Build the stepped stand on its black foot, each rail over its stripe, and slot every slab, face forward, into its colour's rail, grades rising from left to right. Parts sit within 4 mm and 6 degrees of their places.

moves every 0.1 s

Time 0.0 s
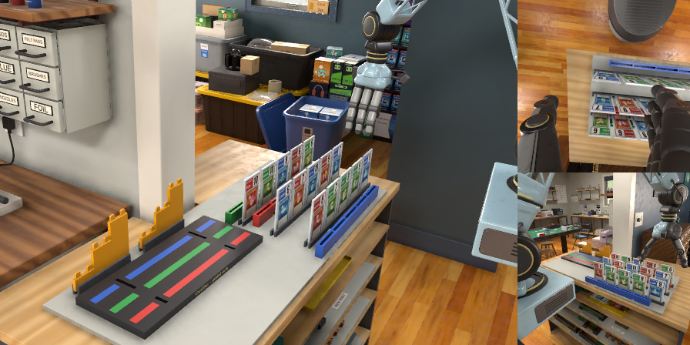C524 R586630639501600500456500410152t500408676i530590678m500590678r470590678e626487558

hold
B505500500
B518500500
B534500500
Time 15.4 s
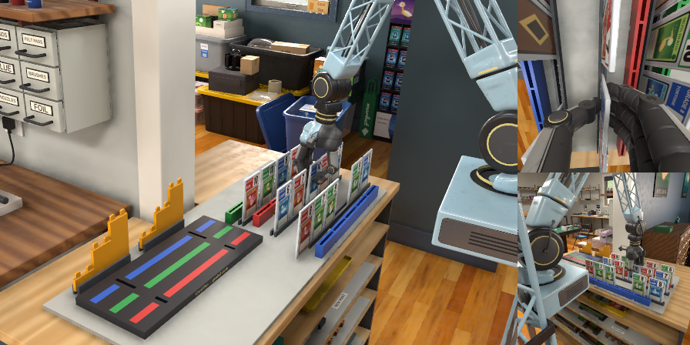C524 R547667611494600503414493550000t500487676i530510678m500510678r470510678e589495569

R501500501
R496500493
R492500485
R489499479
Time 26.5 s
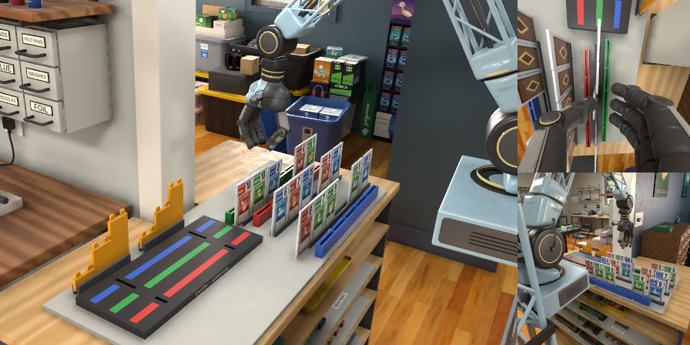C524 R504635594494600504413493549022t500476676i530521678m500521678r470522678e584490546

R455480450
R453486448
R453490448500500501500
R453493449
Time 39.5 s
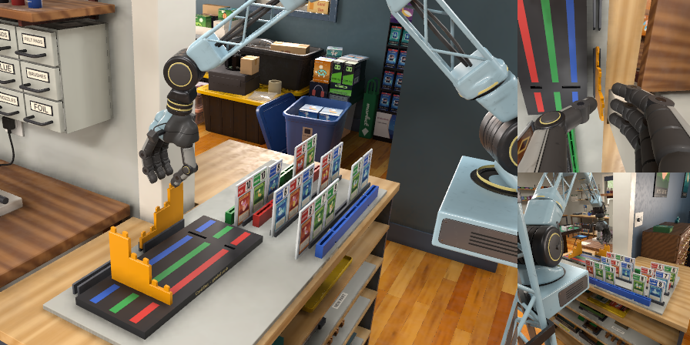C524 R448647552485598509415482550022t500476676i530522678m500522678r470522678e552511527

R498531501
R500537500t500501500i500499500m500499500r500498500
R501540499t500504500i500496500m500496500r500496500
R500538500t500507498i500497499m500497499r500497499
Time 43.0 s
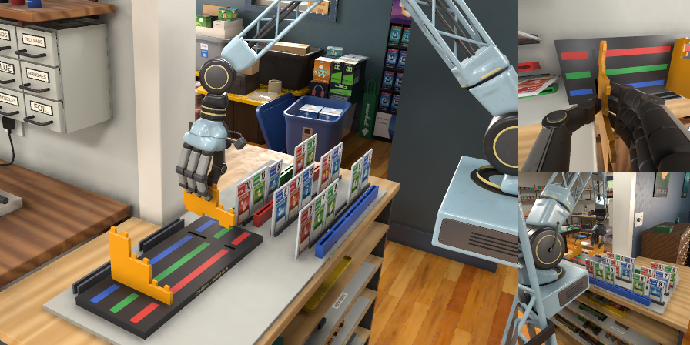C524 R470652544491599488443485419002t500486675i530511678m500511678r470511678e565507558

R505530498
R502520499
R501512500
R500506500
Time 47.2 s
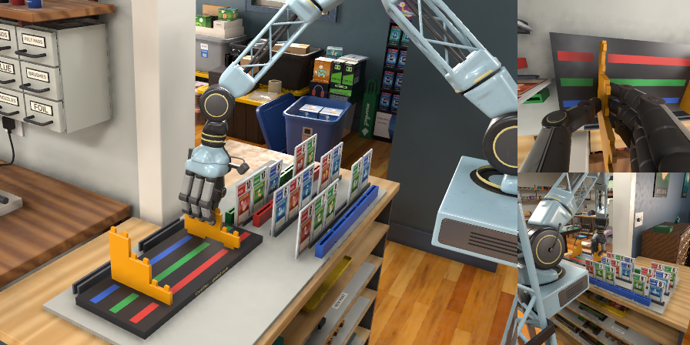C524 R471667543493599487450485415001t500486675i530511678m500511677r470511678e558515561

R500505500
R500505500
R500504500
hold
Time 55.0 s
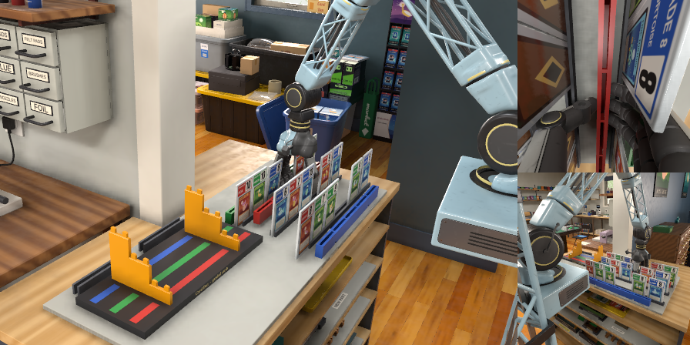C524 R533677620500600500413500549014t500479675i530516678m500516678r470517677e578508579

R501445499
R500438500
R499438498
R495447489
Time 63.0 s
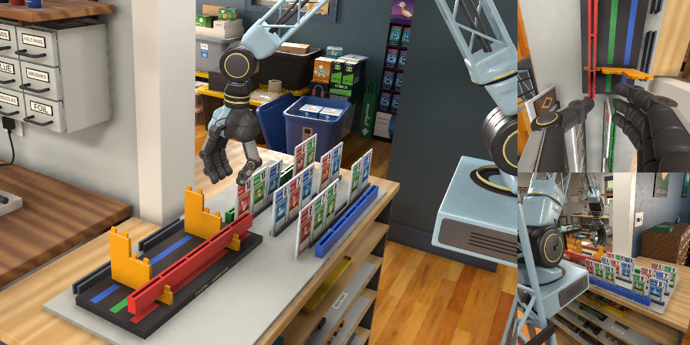C524 R487640547497600501414497550032t500471676i530526678m500527678r470527678e575493534

R523486567500499499500
R523488567
R522488568500500499500
R522489567500500499500
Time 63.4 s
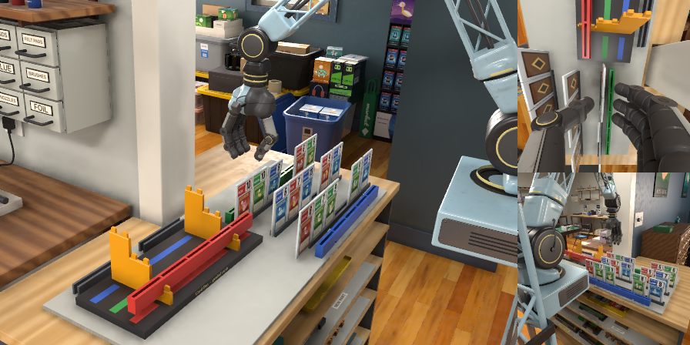C524 R498634579498600501413498550032t500471676i530526678m500527678r470527678e583491545

R522491567500499499500
R522494568500499499500
R522499568
R521506566500500499500
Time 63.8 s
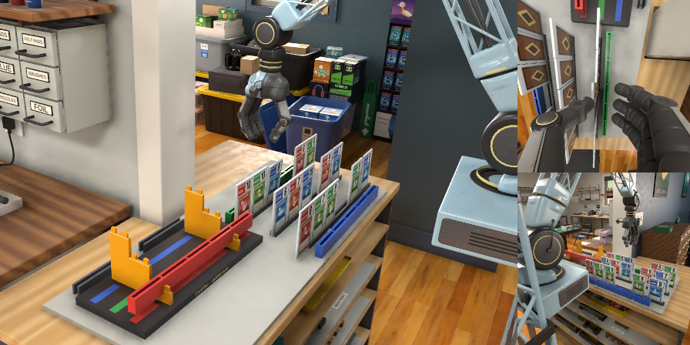C524 R508633607499600500413499549032t500471676i530526678m500527678r470527678e587492556

R519518558
R516528547
R510531528
R503527512
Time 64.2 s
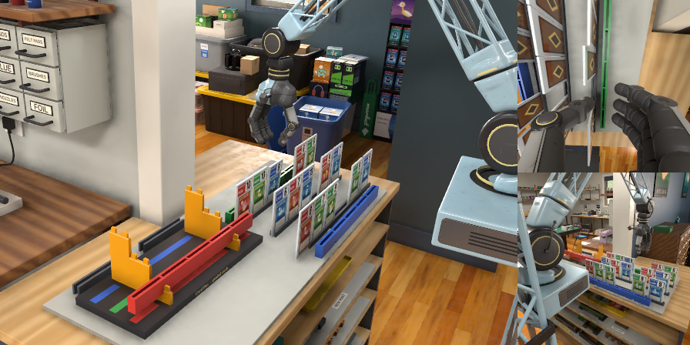C524 R515644624500600499413500549032t500471676i530526678m500527678r470527678e585498568

R500517501
R500508499
hold
hold
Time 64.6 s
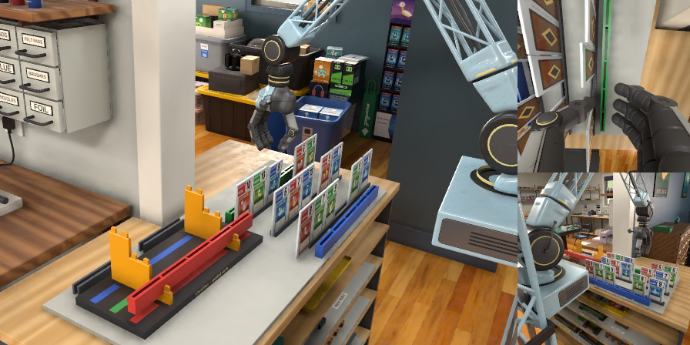C524 R515647624500600500413500549032t500471676i530526678m500527678r470527678e583500570

R499500500
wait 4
R500500499
hold
hold
hold
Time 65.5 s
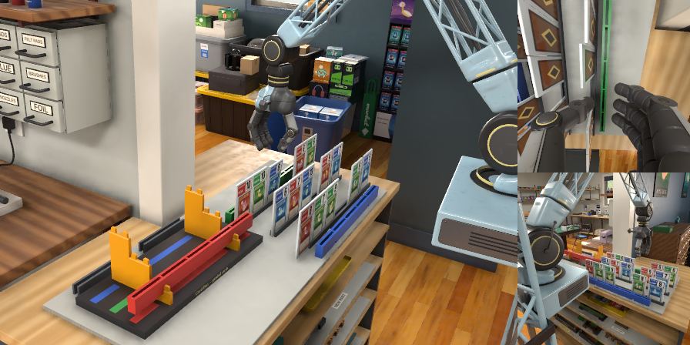C524 R515647623500600500413500549032t500471676i530526678m500527678r470527678e583500570

R500513500
R500526500
R499541500
R499548500t500502500i500498500m500498500r500498500
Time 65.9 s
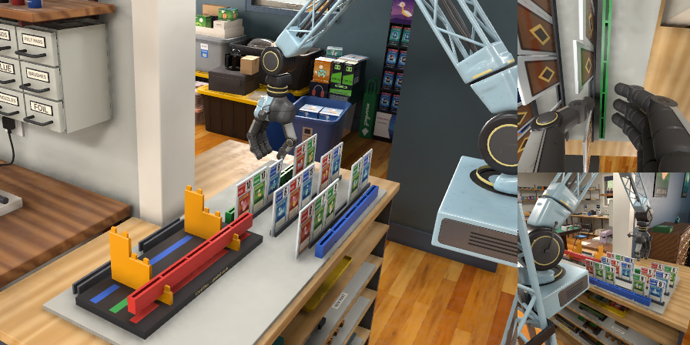C524 R514657623500600500413500549032t500471676i530527678m500527678r470527678e578504573

R500552500t500503499
R500550500t500511496i500494498m500494498r500494498
R501540500t500502500i500498500m500498500r500498500
R501528499t500506498i500496499m500497499r500496499
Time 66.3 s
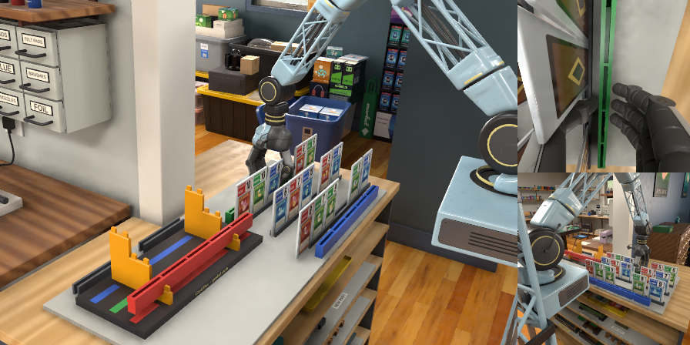C524 R514678623500600499413500549022t500477674i530522677m500523677r470523677e570515580

R500514500t500497502i500501501m500501501r500501501
Rt500501502i500497501m500497501r500497501
Rt500495503i500496501m500497501r500496501
Rt500495502i500495500m500495500r500495500
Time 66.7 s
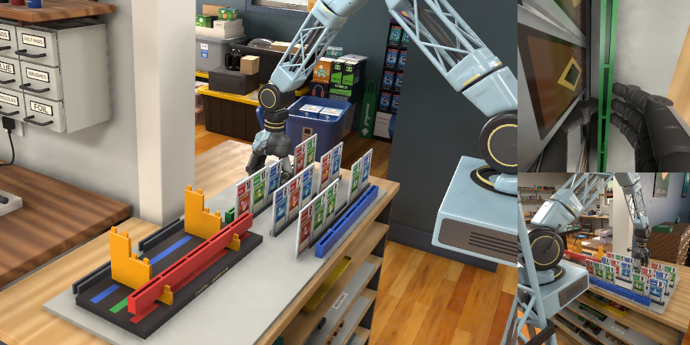C524 R514681623500600500413500549019t500479675i530521679m500521678r470521679e568517581

Ri500498499m500494499r500499499
Rm500494500
Rt500507498i500494498m500496498r500494498
Rt500518493i500488496m500491496r500488496
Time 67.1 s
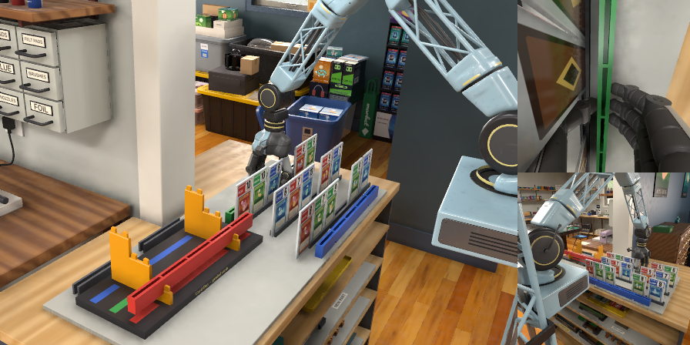C524 R514681624500600500413500549016t500479675i530518678m500518678r470519678e568517581

Rt500528487i500483494m500485493r500483494
R501501499
hold
hold
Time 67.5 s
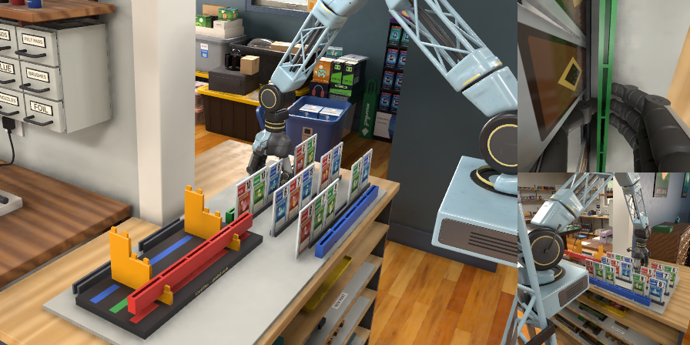C524 R514681623500600500413500549014t500481674i530517678m500518678r470518677e569517581

R500490500
R500477500
R500458500
R501444499
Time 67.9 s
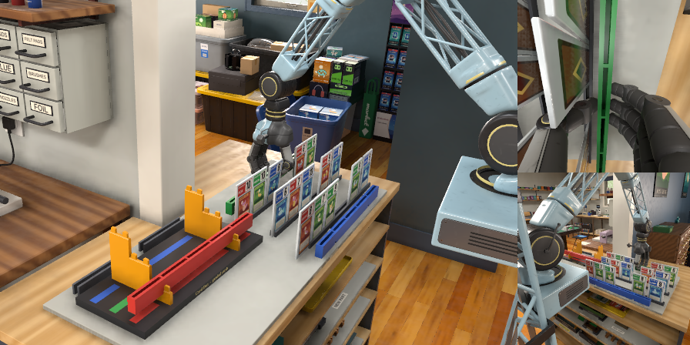C524 R514669623500600500413500549014t500481674i530517678m500518678r470518677e572512578

R500436499
R499435496
R493440484
R486449469
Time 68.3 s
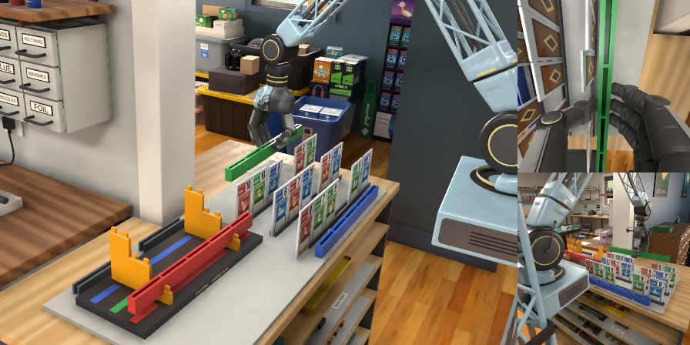C524 R513644619499600500413499549014t500481674i530517678m500518678r470518677e583499568

R479462454
R475474446500500500500
R473483441
R472488440500501501500
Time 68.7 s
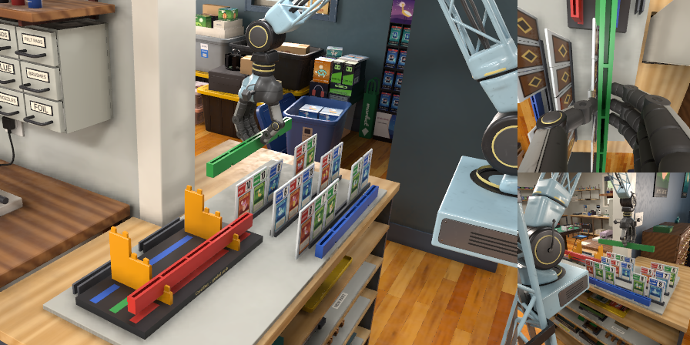C524 R501633596499600501413499549014t500481674i530517678m500518678r470518677e584493555

R472493439
R472495439
R472497439500500501500
R472498439
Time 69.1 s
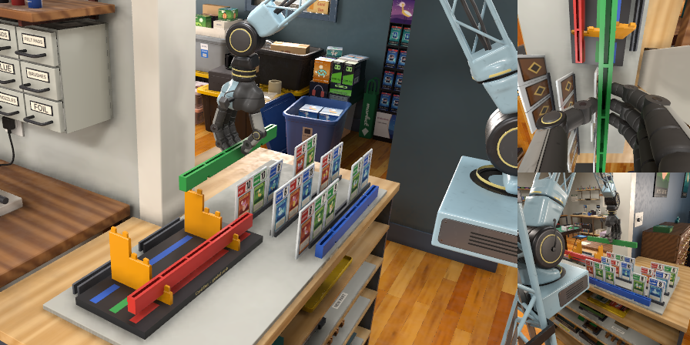C524 R489632571498600502413498550014t500481674i530517678m500518678r470518677e580492544

R472499438499501502500
R472500439
R472503439500501501500
R472506439
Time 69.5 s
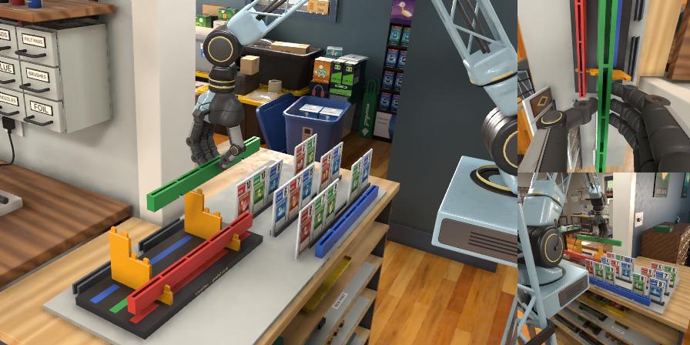C524 R476633545497600502414496551014t500481674i530517678m500518678r470518677e573495534

R472511439500500502500
R474517443
R478525451
R482532461
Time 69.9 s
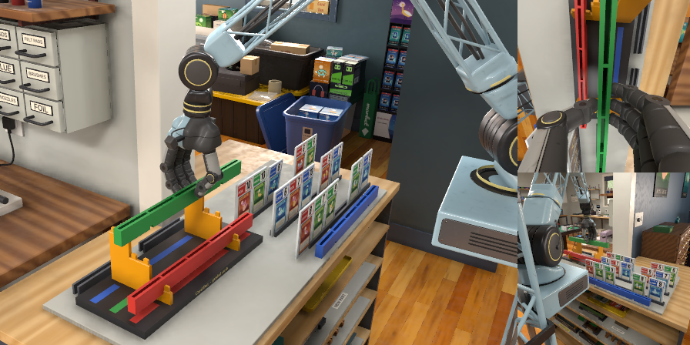C524 R465642523496600503414495551014t500481674i530517678m500518678r470518677e563502524

R490531477
R496524491499501501500
R500515500
R500509501
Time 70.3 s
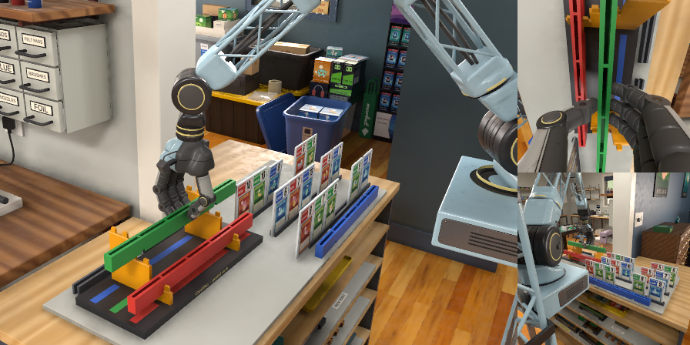C524 R463651519496600502415495552014t500481674i530517678m500518678r470518677e556508521

R501504501
R501501501
hold
R500499500
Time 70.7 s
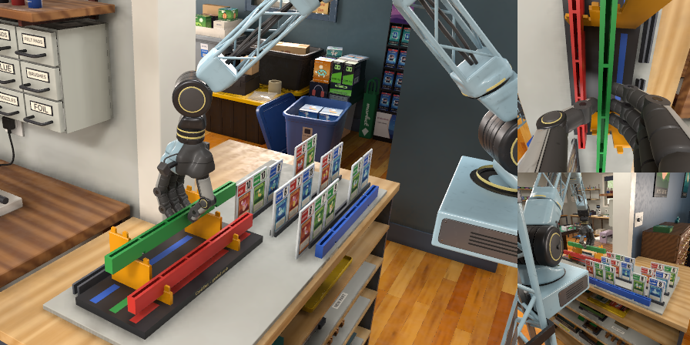C524 R463653519495600502415495552014t500481674i530517678m500518678r470518677e555508521

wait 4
Ri500483493m500486495r500484494
R501498501
hold
hold
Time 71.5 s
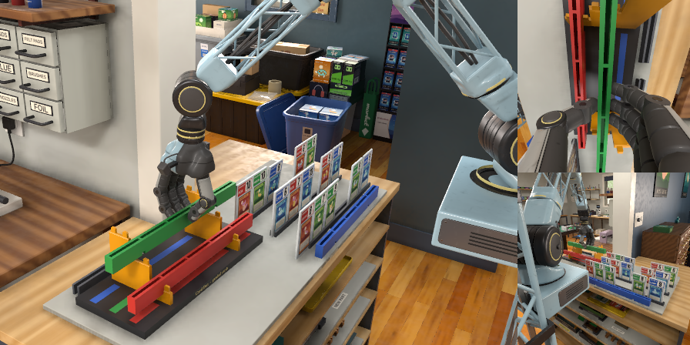C524 R463652519495600502415495552014t500481674i530517678m500518678r470518677e555508521

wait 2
R501499500
R502499500499500500500
R501501500
R501503500
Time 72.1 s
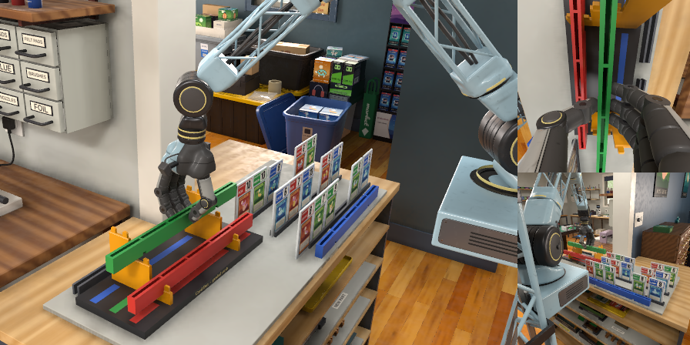C524 R463653519496600501415495552014t500481674i530517678m500518678r470518677e555508522

R500504500
R500504500
R500504500
R501504500
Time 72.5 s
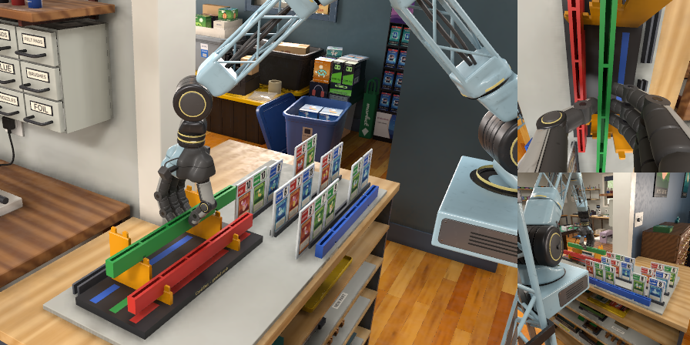C524 R463655519496600501415495552014t500481674i530517678m500518678r470518677e554509522

R501504500
R500504500
R500505500
R500505500
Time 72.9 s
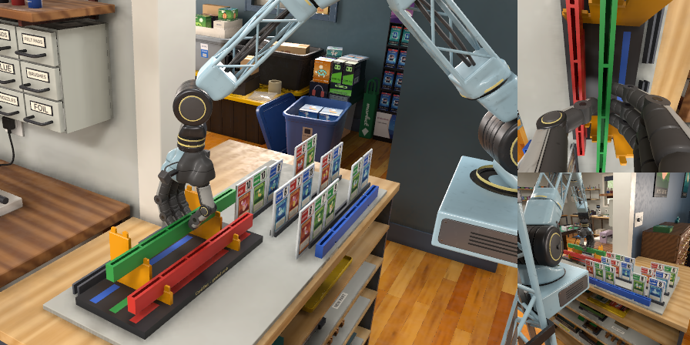C524 R463658519496600501415495552014t500481674i530517678m500518678r470518677e553510521

R501505500
R501504500
hold
R500500500
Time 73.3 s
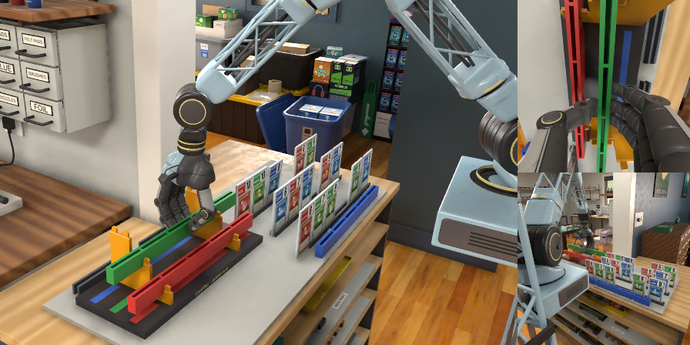C524 R463659519496600501415495552014t500481674i530517678m500518678r470518677e552511521

hold
hold
R500499500
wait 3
R500500501t500516494i500489496m500491497r500490497
Rt500503499i500498499m500498499r500498499
Rt500499500i500501500m500501500r500501500
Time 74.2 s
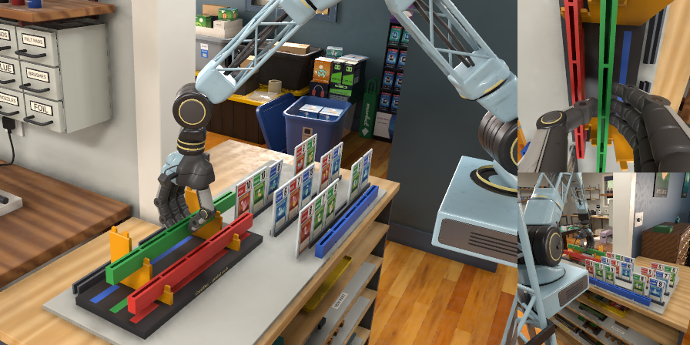C524 R463659519496600501415495552016t500480674i530518678m500519678r470519678e552511521

hold
R501500500t500499500i500501500m500501500r500501500
hold
Rt500498500i500502500m500503500r500503500
Rt500497500
Rm500501500
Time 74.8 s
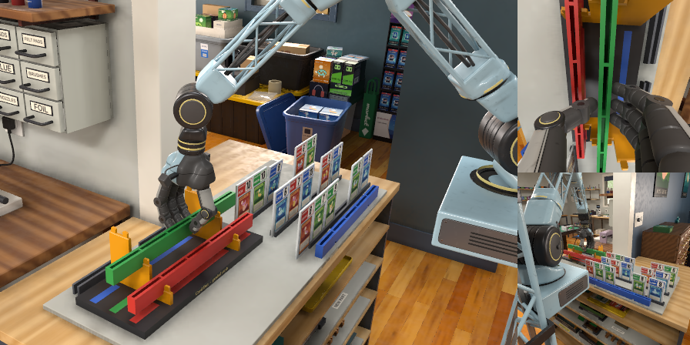C524 R463659519495600501415495552022t500476675i530521678m500522678r470522678e552511522

Ri500503500m500502500
Rt500499501r500501500
Rt500499501r500501500
Rt500499501
hold
Rt500499500
R500496500t500497500i500503500m500503500r500503500
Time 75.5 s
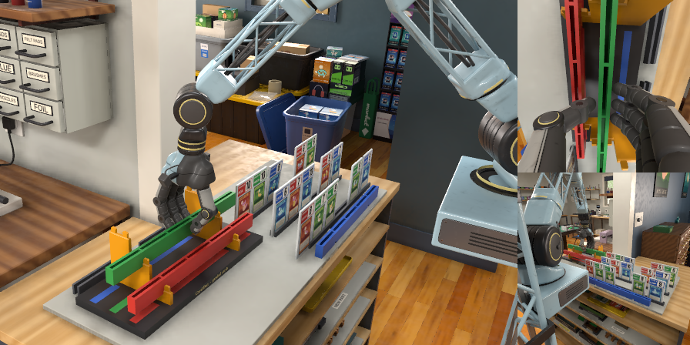C524 R463659519495600501415495552026t500474676i530524678m500524678r470524678e552511522

R500486500
R505473503
R514460509
R527456518
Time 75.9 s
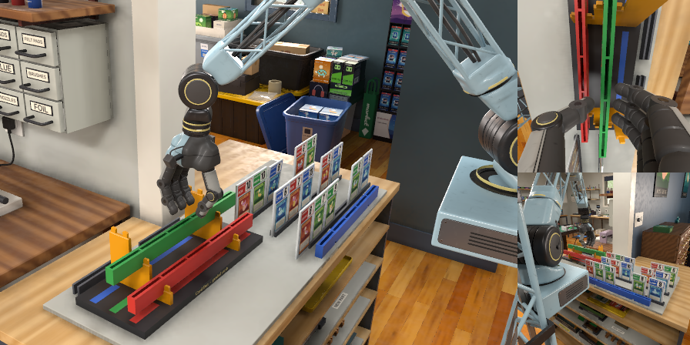C524 R467646521495600501415495552031t500472676i530527678m500526678r470526678e559505522

R540461526500499499500
R550471533
R555479537
R557485538500500498500
